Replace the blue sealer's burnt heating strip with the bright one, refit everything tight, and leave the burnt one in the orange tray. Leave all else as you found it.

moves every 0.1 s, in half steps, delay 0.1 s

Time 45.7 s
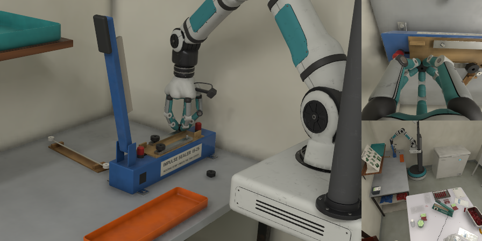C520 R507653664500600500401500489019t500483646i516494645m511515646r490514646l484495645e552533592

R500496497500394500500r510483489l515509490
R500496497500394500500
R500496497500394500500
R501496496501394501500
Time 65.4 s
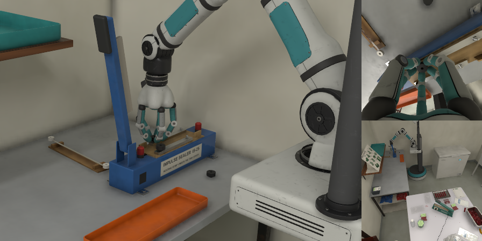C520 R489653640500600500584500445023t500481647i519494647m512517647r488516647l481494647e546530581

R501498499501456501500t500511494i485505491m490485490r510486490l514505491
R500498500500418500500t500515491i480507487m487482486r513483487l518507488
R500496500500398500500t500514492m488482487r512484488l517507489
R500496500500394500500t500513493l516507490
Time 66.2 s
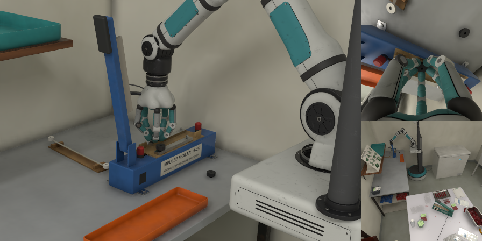C520 R489653640501600500587499549019t500483645i517495646m509516646r489514646l484494645e546530581

R500494500500396500500
R500494500500394500500
R500496500499394501500
R500496500499394501500
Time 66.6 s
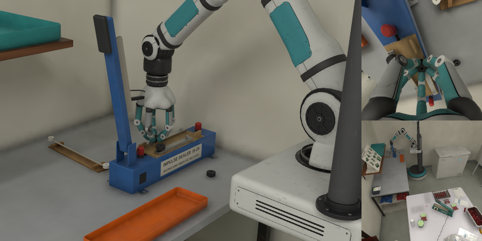C520 R489653640500600500527500596019t500483645i517495646m510515646r489514646l484494645e546529581

R500494500500394500500m491480488l515509491
R500494500500394500500
R499496499500394500500
R499496499500394500500
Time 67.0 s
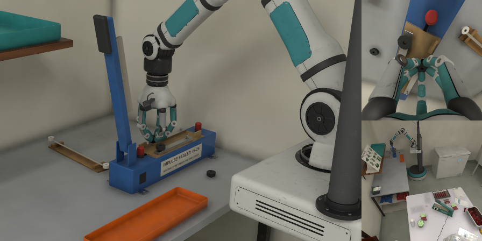C520 R489653640500600500452500587019t500482645i517495646m510515646r490514646l484494645e546530581

R499496499500394500500
R501496499500394500500
R501496499500394500500
R501496499500396500500
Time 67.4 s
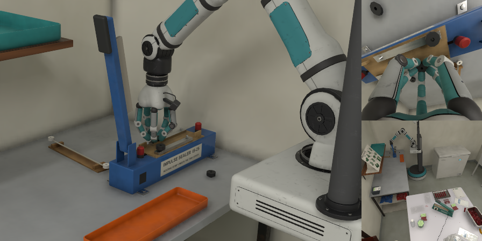C520 R489653640500600500404500528019t500482645i517494646m510515646r490514645l484494646e546530581

R500496497500396500500
R501496499500394500500
R501496499500394500500t500514492i481506488m491481487r512485489l514510490
R501496499500394500500
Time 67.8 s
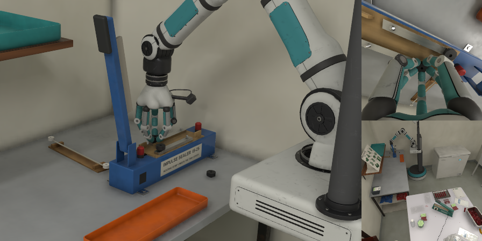C520 R489653640501600500412501452019t500482645i517494646m510515646r490514645l484494646e546530581

R501496499500394500500
R501496499500394500500
R501496499500394500500m491480487r510485489l514508491
R501496499500394500500t500508496i489504494m495489494r506491495l508505496
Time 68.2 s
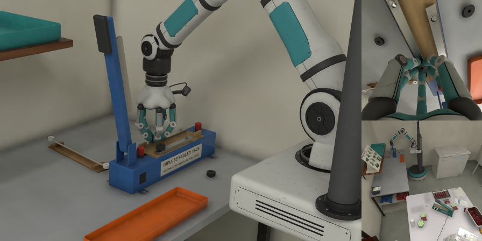C520 R489653640501600500471500404019t500482645i517494646m511514646r491514645l484495645e546530581

R503496500500394500500t500501500i499500500m499499500r500499500l501500500
R503496500499404501500t500499500i501500500m500501500r499500500l499500500
R503496500499442501500r500500499
Rt500499499m500500499r500500499l499501499
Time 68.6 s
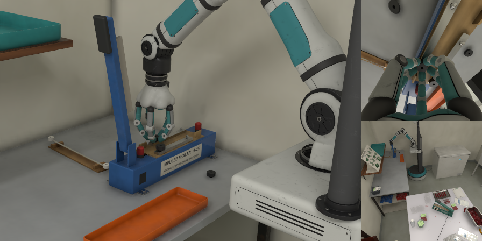C520 R489653640500600500545500411022t500481646i519494647m512516647r489515646l483494646e546530581

Ri500499499m501500499r500501499l499500499
Rt500496499i503498499m503502499r498504499l496499499
R503498500501506501500t500495500i506498499m504504499r496506500l493498500
R503498500500540500500t500495501i505499500m503504500r496505501l494498501
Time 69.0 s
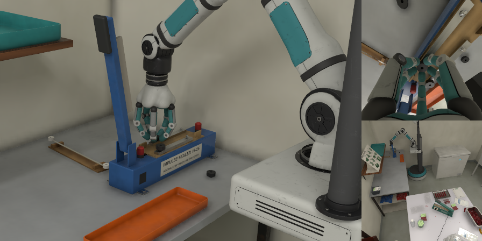C520 R489653640500600500552500415025t500479645i520493646m513517646r489516645l481494645e546529581

R501498499500578500500
R500498500500600500500i501500501
R503498500500606500500l499500501
R503498500500606500500
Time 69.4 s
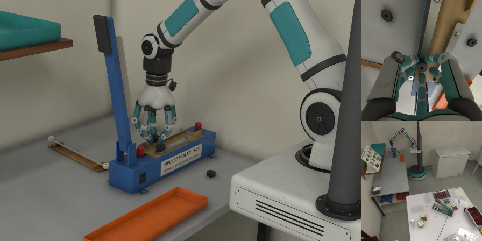C520 R489653640500600500507500400035t500475646i524492646m516521646r485521646l476492646e546529581

R503500500500604500500
R501498499500604500500
R503498500500606500500
R503498500500606500500
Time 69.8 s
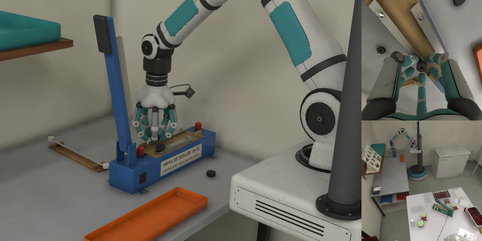C520 R489653640500600500435500424036t500474646i525492646m516521646r485521646l475492647e546529581

R503498500500606500500
R503498500500606500500
R503498500500606500500
R503498500500606503500
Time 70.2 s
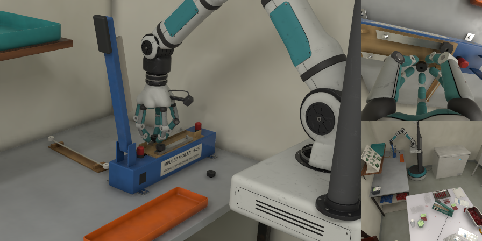C520 R489653640501600500400501493036t500474646i525492646m516521646r485521646l475492647e546529581

R501498499500604503500
R501498499500604500500
R501498501500606500500
R501500501500606500500
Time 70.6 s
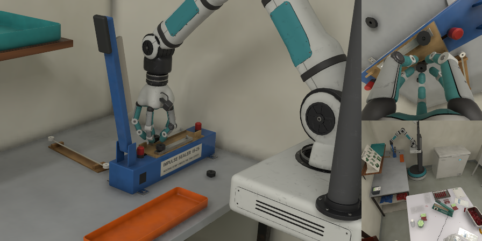C520 R489653639500600500424500565036t500474646i525492646m516521646r485521646l475492647e546529581

R503498500499606501500
R503498500499606501500
R503498500500606500500
R503498500500604500500t500501500i498501500m499499500r501499500l502501500
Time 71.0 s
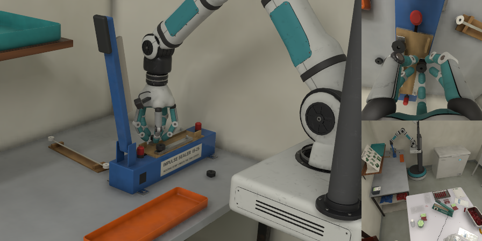C520 R489653640500600500492500600036t500474646i525492646m516521646r485521646l475492647e546529581

R501498499500604500500t500505500i495502500m497496500r503496500l506502500
R503498500500606500500t500508500i492503500m495493500r505493500l509503500
R503498500500606500500t500505500i495502500m494492500r504494500l505502500
R503498500500604500500t500504500i495502500m497496500l506502500
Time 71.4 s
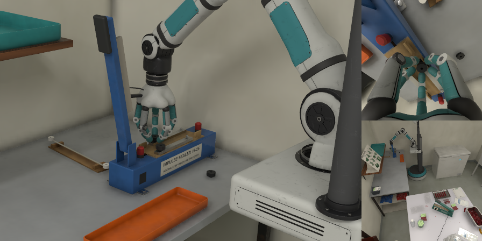C520 R489653640500600500564500577028t500479646i521493647m513518646r487518646l479493647e546529581

R501498499501552501500t500501500i499500499m499500499r500499499l503500499
R501498499501468501500t500506497i491503495m494494495r505493495l511503494
R501498499500412500500t500511494i484505490m489487490r510486490l518505489
R501498501500396500500t500513492i479505487m487482487r513483488l521507486
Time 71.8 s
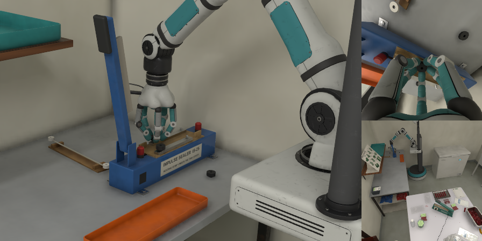C520 R489653639500600500585500553022t500482646i518495646m512516646r489515646l482494647e546529581

R501496501500394500500t500512493l520508487
R500496500500394500500
R500496500500394500500r512485489
R500496500500394500500i481504489m488484489
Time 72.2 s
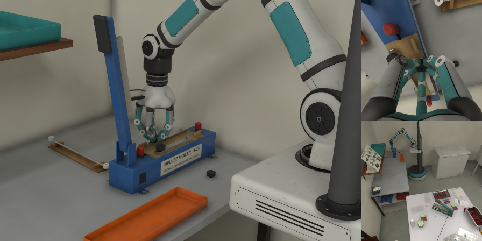C520 R489653639500600500524500597019t500483645i517496646m511514646r489514645l483494646e546529581

R500496500500394500500
R500496500500394500500
R500496500500394500500i480503489r513485489l519509487
R500496500500394500500
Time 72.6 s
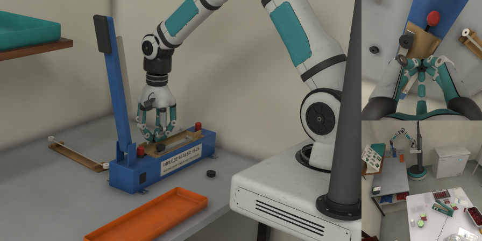C520 R489653640500600500448500586019t500483645i517496646m511514646r489514645l483494646e546529581

R500496500500394500500
R500496500500396500500
R501496499500396500500
R501496499499394501500
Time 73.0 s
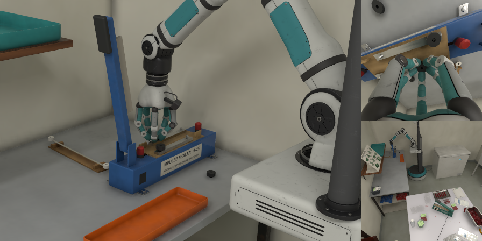C520 R489653640501600500403501525018t500483645i517495646m511513646r490514645l483495646e546530581

R501496499499394501500
R501496499500394500500i480504488m488486489r512487489l519510487
R501496499500394500500
R501496499500394500500
